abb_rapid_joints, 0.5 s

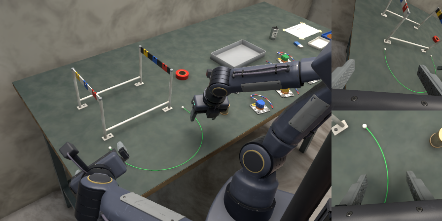R joints 28 -23 22 132 -32 56 68, 274 -324 56, 20 -29 -93, -87 -50 -3, 68. L joints -15 1 -5 107 37 45 133, 451 75 192, 42 -73 -54, -62 -66 41, 110. Torso joints 379. Camera 167 482 778, 22 -72 -66, -95 -32 4
T_ROB_R: MoveAbsJ [27.6,-23.0,22.3,132.4,-32.4,56.0,68.1], vmax, fine, tool0;
T_ROB_R: g_MoveTo 67.9;
T_ROB_L: MoveAbsJ [-15.0,1.4,-5.3,107.3,36.8,44.5,133.2], vmax, fine, tool0;
T_ROB_L: g_MoveTo 110.0;
Set_torso [379.3];

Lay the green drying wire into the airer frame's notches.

T_ROB_R: MoveAbsJ [27.5,-22.3,23.5,133.0,-34.1,56.0,67.7], vmax, fine, tool0;
T_ROB_R: g_MoveTo 64.9;
